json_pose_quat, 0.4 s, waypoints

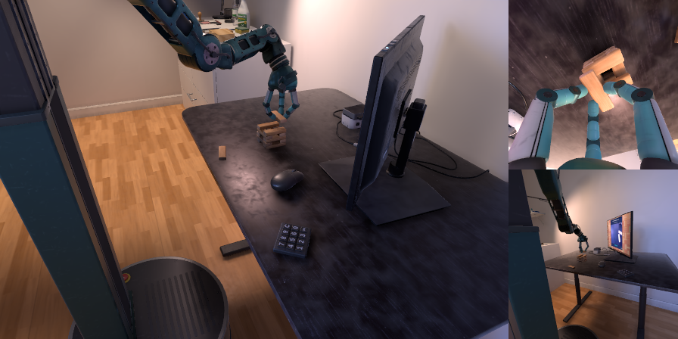R 542 161 843, -1 0 -100, -54 84 0, 26, tips 0 -19 151, 23 13 152, -15 9 150. Base. Camera 82 -748 1282, 31 78 -55, 93 -37 0
{"arm": {"position": [0.542, 0.161, 0.843], "rotation": [0.003, 0.280, -0.960, 0.000], "gripper": 0.026, "thumb": [0.000, -0.019, 0.151], "index": [0.023, 0.013, 0.152], "middle": [-0.015, 0.009, 0.150]}, "base": [0.000, 0.000, 0.000]}

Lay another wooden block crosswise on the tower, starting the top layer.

{"arm": {"position": [0.541, 0.161, 0.828], "rotation": [0.001, 0.280, -0.960, -0.001], "gripper": 0.011, "thumb": [0.000, -0.016, 0.149], "index": [0.014, 0.008, 0.149], "middle": [-0.012, 0.008, 0.148]}}
